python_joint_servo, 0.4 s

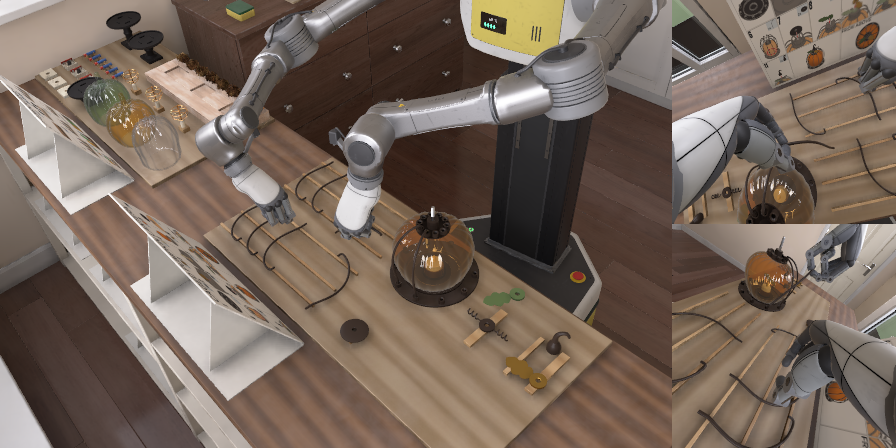R joints 52 45 -45 70 100 -77 -59, 682 -261 886, -13 0 -99, 10 100 -2, 7, tips 17 34 123, 18 68 124, 6 47 80, -11 43 71. L joints 90 29 -93 84 92 -63 77, 660 -30 975, -52 -14 -84, -85 0 52, 0, tips 19 -44 122, 19 -60 123, 7 -47 70, -11 -40 66. Torso joints 784. Base. Camera 1386 620 1903, -51 -51 -69, -63 77 -10
right.servo_j([0.913, 0.781, -0.791, 1.217, 1.747, -1.346, -1.023])
right.gripper.move(0.007)
right.move_thumb(0.017, 0.034, 0.123)
right.move_index(0.018, 0.068, 0.124)
right.move_middle(0.006, 0.047, 0.080)
right.move_ring(-0.011, 0.043, 0.071)
left.servo_j([1.578, 0.512, -1.628, 1.468, 1.612, -1.094, 1.340])
left.gripper.move(0.000)
left.move_thumb(0.019, -0.044, 0.122)
left.move_index(0.019, -0.060, 0.123)
left.move_middle(0.007, -0.047, 0.070)
left.move_ring(-0.011, -0.040, 0.066)
torso.move(0.784)
base.move(0.000, 0.000, 0.000)

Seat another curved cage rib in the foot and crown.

right.servo_j([0.915, 0.688, -0.775, 0.912, 1.775, -1.384, -1.120])
right.move_thumb(0.017, 0.033, 0.123)
right.move_ring(-0.011, 0.043, 0.072)
left.servo_j([1.579, 0.513, -1.628, 1.471, 1.612, -1.094, 1.341])
left.move_thumb(0.019, -0.053, 0.118)
left.move_index(0.021, -0.051, 0.119)
left.move_middle(0.007, -0.047, 0.071)
